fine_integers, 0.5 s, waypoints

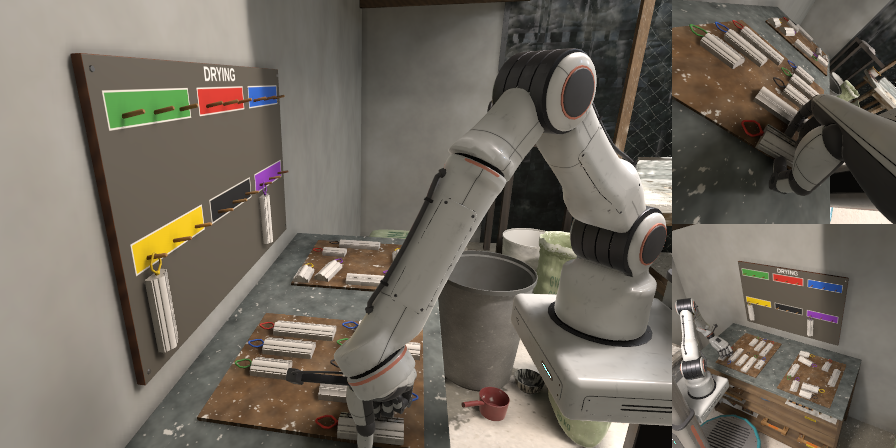R 496 152 789, 0 -1 -100, -9 -100 1, 24, tips 23 34 157, 24 99 158, 9 62 99, -14 57 89, -30 56 80. Base. Camera 490 741 1382, 9 -94 -32, -100 -9 -1
49615,15194,78899,31318,-1362,-66,2443,2311,3448,15658,2351,9880,15774,905,6162,9879,-1376,5725,8850,-2988,5649,7998,0,0,0

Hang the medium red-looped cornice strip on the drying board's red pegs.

49662,14696,80899,31325,-1355,-82,938,2411,4348,15158,2451,8980,15274,907,6160,9080,-1456,5892,8073,-2983,5866,7374,-29,-14,1
